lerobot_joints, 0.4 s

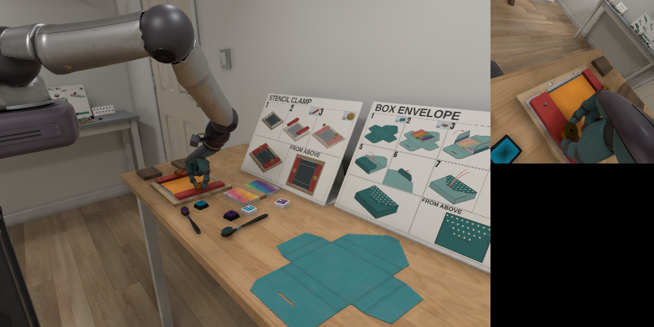R joints 45 88 52 89 -39 50 -101, 461 37 38, 0 -1 -100, -38 92 -1, 10, tips 14 30 124, 15 66 125, 6 43 72, -10 40 64, -21 39 57. Torso joints 831. Base. Camera 68 -863 419, 50 80 -32, 83 -55 -8
{"j1.pos": 44.7, "j2.pos": 87.6, "j3.pos": 52.3, "j4.pos": 88.7, "j5.pos": -38.8, "j6.pos": 49.6, "j7.pos": -101.3, "grip.pos": 10, "thumb_x.pos": 13.6, "thumb_y.pos": 29.8, "thumb_z.pos": 123.8, "index_x.pos": 14.9, "index_y.pos": 65.5, "index_z.pos": 124.6, "middle_x.pos": 6.3, "middle_y.pos": 43.2, "middle_z.pos": 71.6, "ring_x.pos": -10.1, "ring_y.pos": 40.1, "ring_z.pos": 63.6, "little_x.pos": -21.0, "little_y.pos": 38.9, "little_z.pos": 57.4, "t1.pos": 830.5, "forward.pos": 0.0, "left.pos": 0.0, "turn_left.pos": 0.0}

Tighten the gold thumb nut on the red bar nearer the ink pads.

{"j1.pos": 44.2, "j2.pos": 75.6, "j3.pos": 36.6, "j4.pos": 109.5, "j5.pos": -27.5, "j6.pos": -3.3, "j7.pos": -60.9, "grip.pos": 0, "thumb_x.pos": 19.7, "thumb_y.pos": 63.1, "thumb_z.pos": 108.8, "index_x.pos": 20.9, "index_y.pos": 32.6, "index_z.pos": 110.6, "middle_x.pos": 6.4, "middle_y.pos": 43.3, "middle_z.pos": 67.0, "ring_x.pos": -10.0, "ring_y.pos": 40.1, "ring_z.pos": 59.0, "little_x.pos": -20.0, "little_y.pos": 38.9, "little_z.pos": 54.4, "t1.pos": 829.2, "forward.pos": 0.2, "left.pos": 0.0, "turn_left.pos": 0.0}
